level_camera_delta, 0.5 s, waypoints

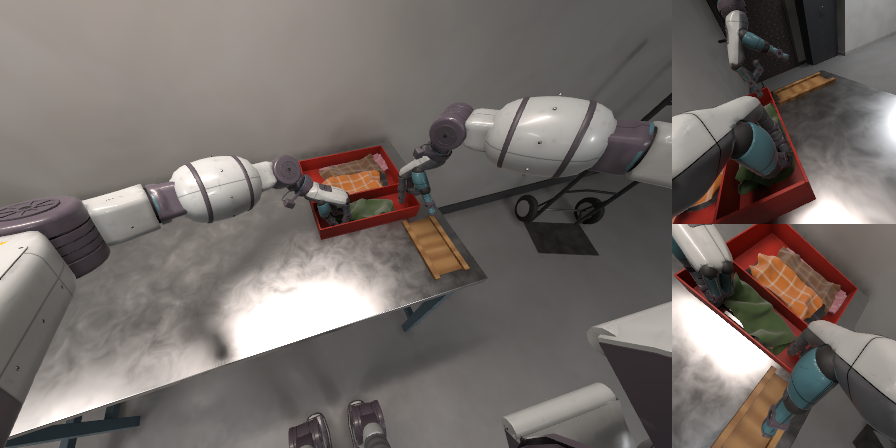R 245 568 481, 18 86 -47, -39 50 77, 83, tips 21 -14 152, 22 126 154, 9 54 93. L 12 640 456, 20 96 -20, -96 15 -25, 0, tips 22 -48 152, 25 -68 154, 9 -56 79. Base. Head -14 54. Camera 673, 0 81 58, 100 0 0

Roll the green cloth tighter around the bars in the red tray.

R500500500500500500499t500500500i500503499m500500500 L500491499498500507500t503472488i505527487m500501500 B500500500 E501500
